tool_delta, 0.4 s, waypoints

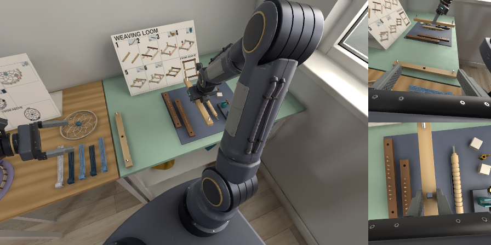R 61 603 538, -13 92 36, 94 0 35, 25. L -404 518 294, 79 41 46, 50 0 -87, 110. Base. Head -35 56. Camera 703, 0 83 56, 100 0 0

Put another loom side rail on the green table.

R477341503501500498475 L500500499 B500500500 E500500
